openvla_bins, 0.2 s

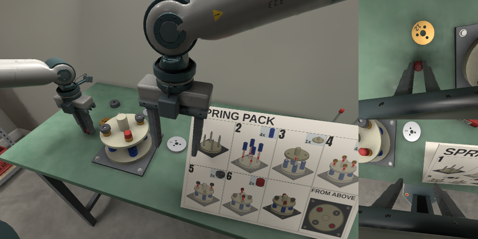R -8 61 408, 0 75 67, 96 19 -22, 80. L -374 44 707, 0 75 66, 96 19 -22, 22. Base. Head 17 41. Camera 523, 0 -75 -66

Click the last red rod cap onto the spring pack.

128 128 128 128 128 128 159 134 111 111 128 128 128 0 128 128 128 128 128
